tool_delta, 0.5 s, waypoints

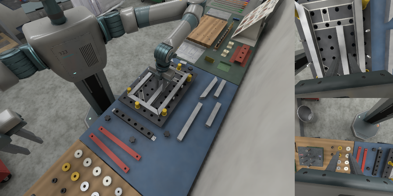R -419 498 118, 0 100 0, 63 0 77, 38. L 63 672 492, 0 100 0, 81 0 -58, 36. Base. Camera 755, -2 85 53, 100 2 0

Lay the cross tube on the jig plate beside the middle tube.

R500500500 L513578435500500500500 B500500500
